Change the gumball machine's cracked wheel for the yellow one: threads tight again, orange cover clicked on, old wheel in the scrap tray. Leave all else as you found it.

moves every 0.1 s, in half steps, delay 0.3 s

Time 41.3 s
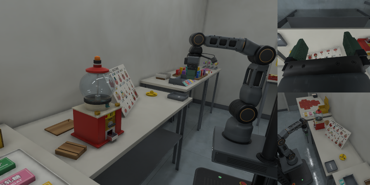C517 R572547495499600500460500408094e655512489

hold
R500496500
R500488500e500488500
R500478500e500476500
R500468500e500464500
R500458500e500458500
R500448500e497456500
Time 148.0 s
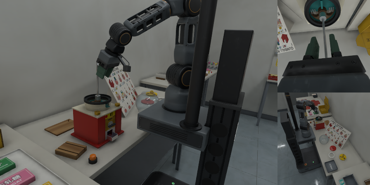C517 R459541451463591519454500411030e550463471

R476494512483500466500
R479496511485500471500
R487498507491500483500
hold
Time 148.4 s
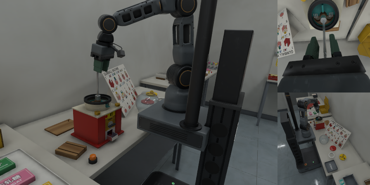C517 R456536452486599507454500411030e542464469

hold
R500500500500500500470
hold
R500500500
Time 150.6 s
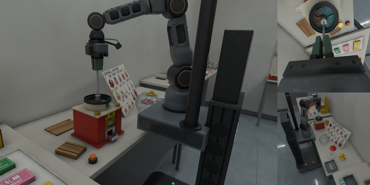C517 R453535454500600500574500432008e534465469

R501500498498390499500
R501500498498388499500
R501500498497390498500
R501500498497392498500
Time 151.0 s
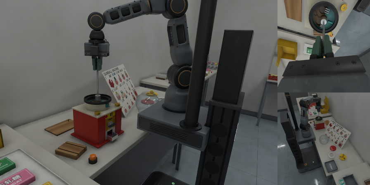C517 R453535454500600501600500505008e534465469

R501500498498392499500
R501500498498390499500
R501500498498398499500
R501500498500436500500
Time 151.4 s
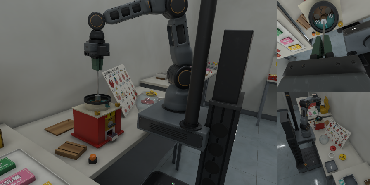C517 R453535454500600500566500575008e534465469

hold
hold
hold
R501502498500500500510
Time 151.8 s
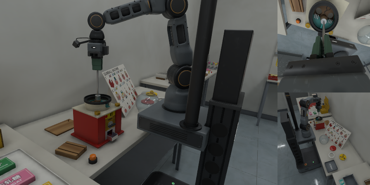C517 R453535454500600500505500600008e534465469

R501502498500500500509
hold
hold
hold
R499498502
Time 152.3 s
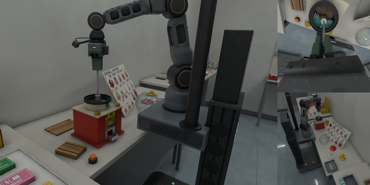C517 R453535454500600500502500600014e534465469

R499498502500526500500
R499500502501570498500
R500500500501602498500
R500500500500612500500
R502500501502614501500
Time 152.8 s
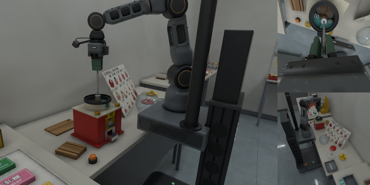C517 R453535454500600500509500600017e534465469

R502500501502616501500
R500500500500614500500
R500500500500614500500
R500500500500614500500
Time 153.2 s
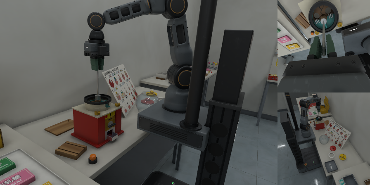C517 R453536454500600500577500564017e533465469

R501500498503616500500
R500500500501616498500
R500500500500614500500
R500500500502614501500
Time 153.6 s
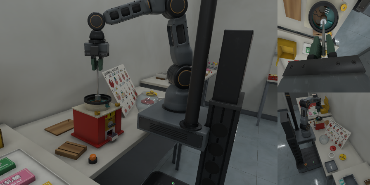C517 R453536454500600500599500486017e534465469

R500498500502616501500
R500500500500616500500
R499500502500614500500
R500500500500614500500
